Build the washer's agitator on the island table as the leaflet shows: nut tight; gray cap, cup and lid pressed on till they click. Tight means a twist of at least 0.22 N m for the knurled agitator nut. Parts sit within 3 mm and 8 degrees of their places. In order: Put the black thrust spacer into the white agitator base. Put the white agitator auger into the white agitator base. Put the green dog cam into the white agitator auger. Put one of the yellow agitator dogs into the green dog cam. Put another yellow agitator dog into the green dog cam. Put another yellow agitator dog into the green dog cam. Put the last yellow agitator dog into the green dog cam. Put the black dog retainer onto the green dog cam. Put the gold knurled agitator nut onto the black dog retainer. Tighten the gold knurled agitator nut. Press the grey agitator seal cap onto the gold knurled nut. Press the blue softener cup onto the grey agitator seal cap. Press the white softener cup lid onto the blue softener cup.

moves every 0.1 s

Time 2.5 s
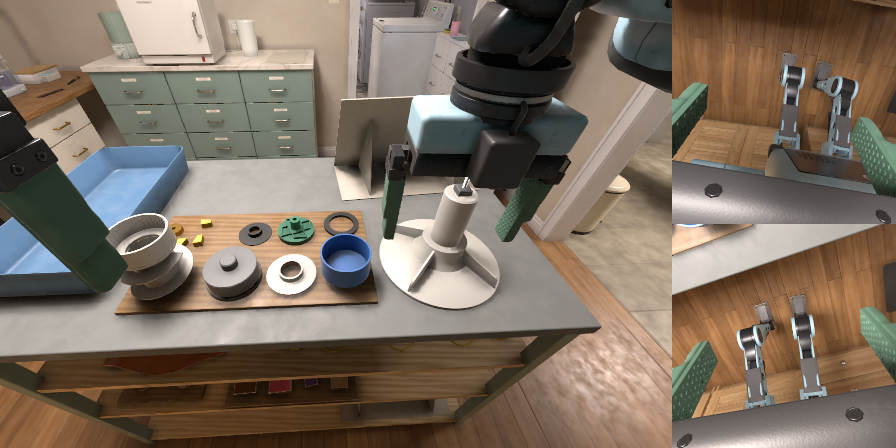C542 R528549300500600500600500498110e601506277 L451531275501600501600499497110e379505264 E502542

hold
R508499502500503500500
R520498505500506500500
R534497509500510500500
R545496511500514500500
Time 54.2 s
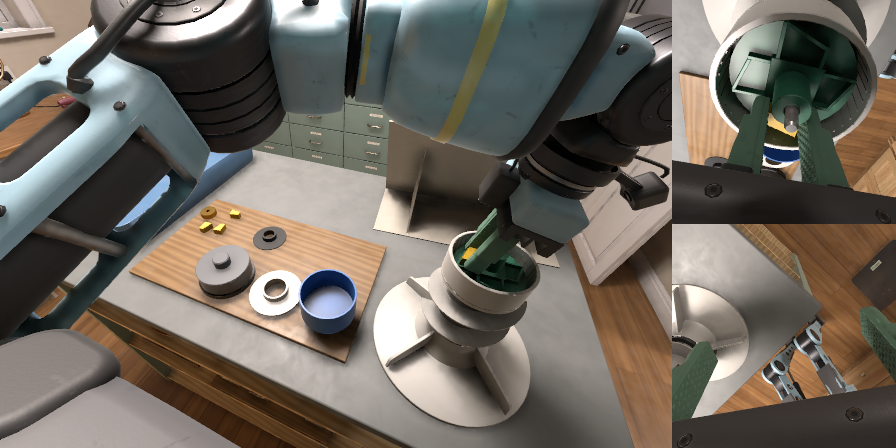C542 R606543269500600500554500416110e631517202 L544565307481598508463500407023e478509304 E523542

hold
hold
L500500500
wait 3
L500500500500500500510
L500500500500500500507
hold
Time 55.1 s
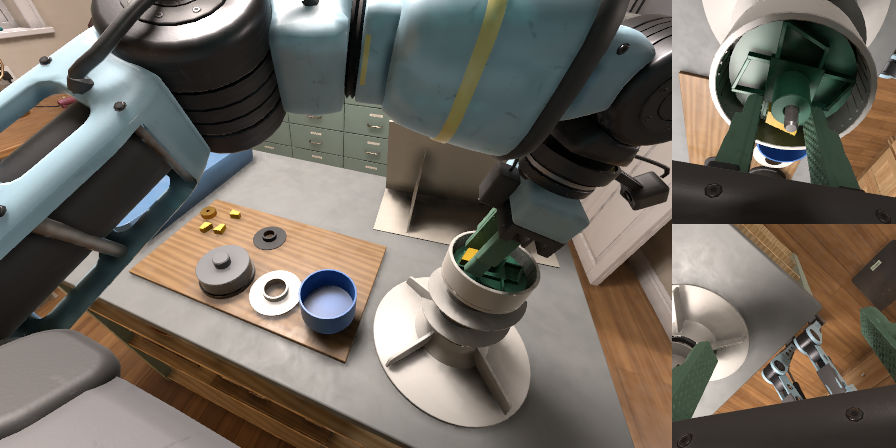C542 R606543268500600500554500416110e631517201 L544565307480598508463500407030e478509304 E523542

hold
hold
hold
L499490501
L496480502500500499508
L487480506
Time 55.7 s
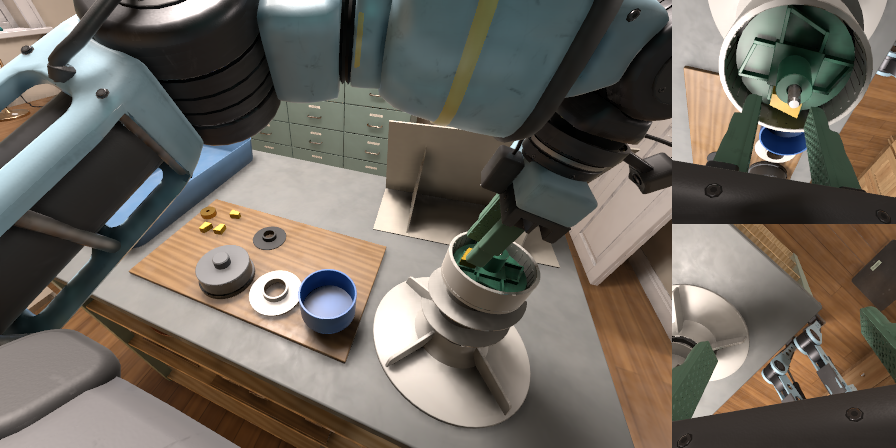C542 R606543268500600500554500416110e631517202 L543559308481598508463500407038e477508303 E523542

L476488512499499499500
L463501520499499499500e460497518
L451513526499499498500e448500522
L445519529499499498500e441506522
L444521529499499498500e441509518
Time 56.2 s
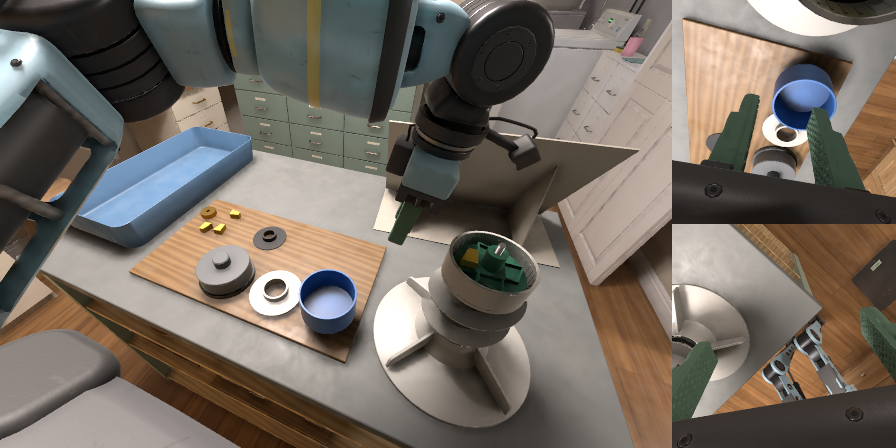C542 R606543268500600500554500416110e631517201 L519563320485599506465500406038e454507313 E523542

L445521529498499498500e441513514
L444520529498499498500e442516510
L444521529499500498500e443516505
L445520529499500498500e445516500
L445520529499499497500e449518497
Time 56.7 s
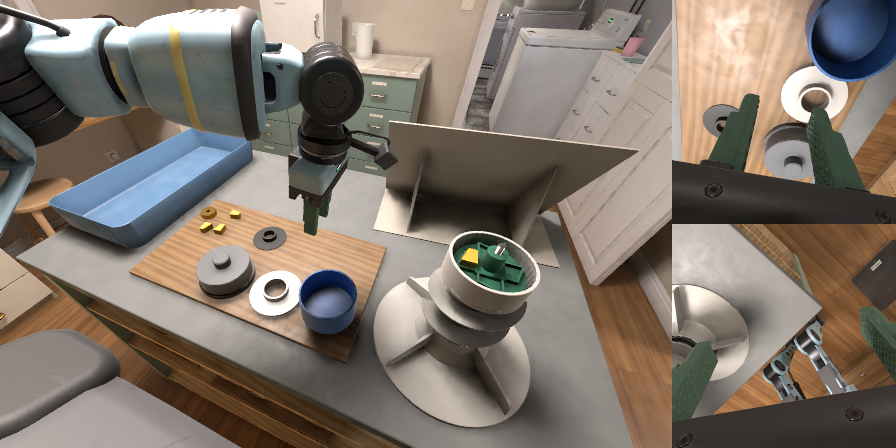C542 R606543268500600500554500416110e631517201 L489575336489599504466500406038e422515317 E523542

L445521529499499498500e449519493
L445520529499499498500e454517490
L445520529499499498500e458517488
L446520529499499498500e462518487
L445521529500499497500e465519486
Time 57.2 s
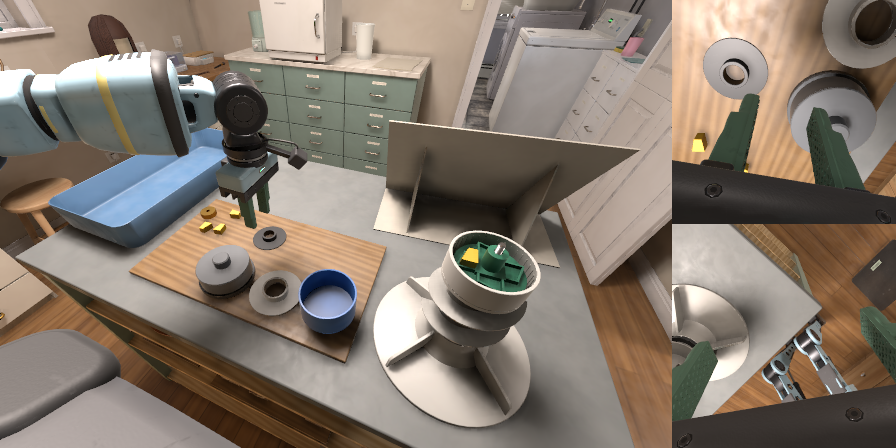C542 R606543268500600500554500416110e631517201 L458586352494600502468500405038e398525312 E523542

L445521530500499497500e470516486
L445520529499499498500
L445520530499499498500
L446520529500499498500
L450519527500499498500
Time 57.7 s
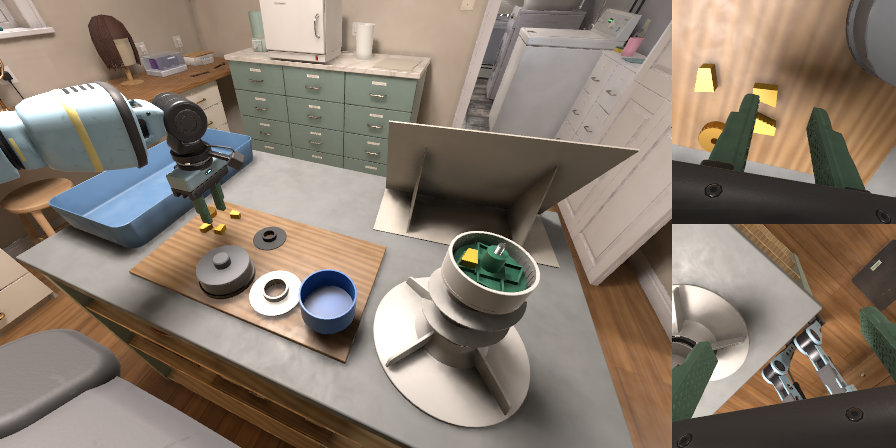C542 R606543269500600500554500416110e631517201 L428597368499600500469500405038e386534305 E523542

L458518523e496507498
L474519515500500499500e499504501
L489518507
L497511502
hold
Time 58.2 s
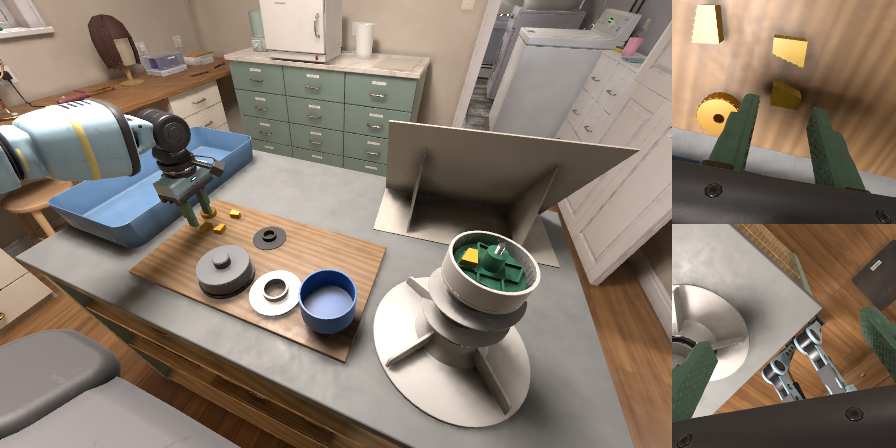C542 R606543268500600500554500416110e631517201 L418605374500600500469500405038e385537305 E523542

L501500500
hold
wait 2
L501507499500499500500
L501514498
L501517499
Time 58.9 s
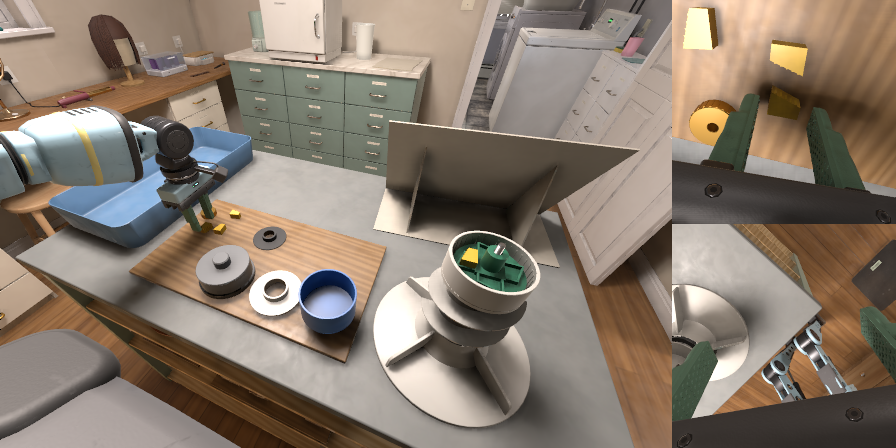C542 R606543269500600500554500416110e631517201 L418609373500600500470500404038e385538306 E523542

L500514500
L500508500
hold
hold
L500500500500500500480
hold
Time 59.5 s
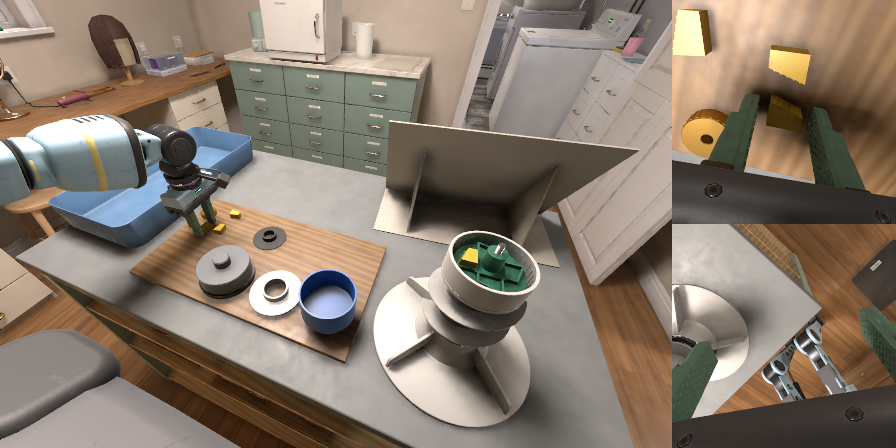C542 R606543268500600500554500416110e631517201 L419612373500600500470500404034e385540306 E523542

hold
hold
hold
L500500500500500500493
L500500500500500500504
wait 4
L500486500
L500471500
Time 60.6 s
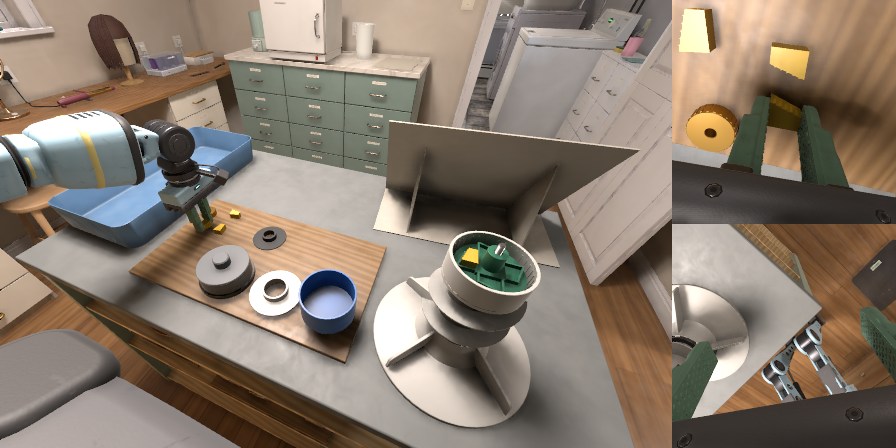C542 R606543268500600500554500416110e631517201 L419608373500600500470500404023e385539306 E523542

L501462500
Re500500500 L503461499e499485498
L507463497
L512466494
L520469490
